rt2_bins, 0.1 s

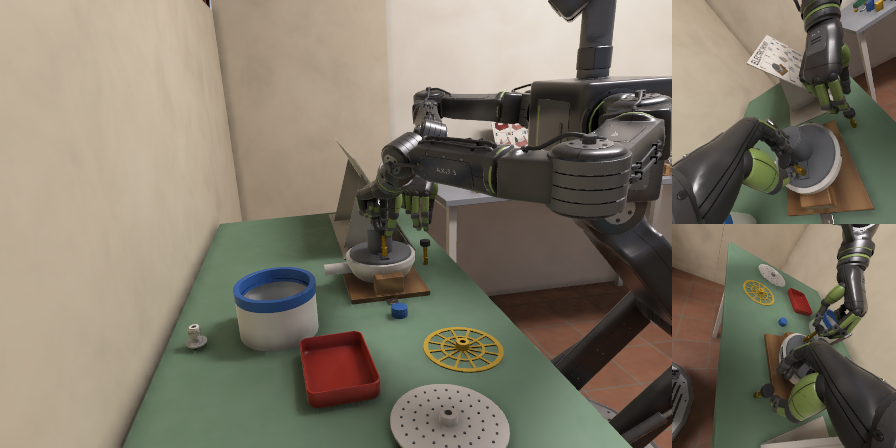R 376 -14 110, 0 0 -100, 45 90 0, 32, tips 15 23 124, 24 70 125, 6 71 125, -10 40 66, -22 39 60. L 481 117 144, 3 -16 -99, -39 91 -16, 17, tips 15 -31 124, 25 -61 126, 6 -64 125, -10 -41 57, -21 -41 52. Base. Camera 535 1030 457, 5 -95 -31, -100 -3 -7

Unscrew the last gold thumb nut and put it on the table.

0 128 128 128 128 128 128 170 128 128 128 128 128 128 128 128 128 128 128 128 128 128 128 128 128 128 134 132 154 250 128 128 128 128 128 128 128 128 128 128 127 128 128 127 127 128 128 128
